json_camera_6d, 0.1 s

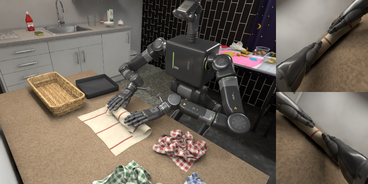R -95 117 1023, -28 96 7, -43 -6 -90, 30, tips 56 104 74, 27 144 96, 4 153 102, -17 145 98, -40 123 85. L 9 182 926, -47 84 26, 78 26 57, 29, tips 56 -104 73, 27 -143 97, 4 -153 102, -18 -145 98, -40 -123 85. Base. Camera 603, 4 -87 -50
{"right": {"position": [-0.095, 0.117, 1.023], "rotation": [0.856, 0.283, -0.432, -0.434, -0.059, -0.899], "gripper": 0.030, "thumb": [0.056, 0.104, 0.074], "index": [0.027, 0.144, 0.096], "middle": [0.004, 0.153, 0.102], "ring": [-0.017, 0.145, 0.098], "little": [-0.040, 0.123, 0.085]}, "left": {"position": [0.009, 0.182, 0.926], "rotation": [-0.412, -0.471, 0.780, 0.780, 0.260, 0.569], "gripper": 0.029, "thumb": [0.056, -0.104, 0.073], "index": [0.027, -0.143, 0.097], "middle": [0.004, -0.153, 0.102], "ring": [-0.018, -0.145, 0.098], "little": [-0.040, -0.123, 0.085]}, "base": [0.000, 0.000, 0.000]}

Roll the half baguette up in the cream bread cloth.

{"right": {"position": [-0.103, 0.122, 1.020], "rotation": [0.854, 0.285, -0.434, -0.441, -0.043, -0.896], "gripper": 0.027, "thumb": [0.056, 0.104, 0.074], "index": [0.027, 0.143, 0.097], "middle": [0.004, 0.153, 0.102], "ring": [-0.017, 0.145, 0.098], "little": [-0.040, 0.123, 0.085]}, "left": {"position": [0.002, 0.188, 0.922], "rotation": [-0.415, -0.467, 0.781, 0.785, 0.251, 0.567], "gripper": 0.029, "thumb": [0.056, -0.103, 0.075], "index": [0.027, -0.142, 0.098], "middle": [0.004, -0.153, 0.102], "ring": [-0.018, -0.145, 0.098], "little": [-0.040, -0.123, 0.085]}, "base": [0.000, 0.000, 0.000]}
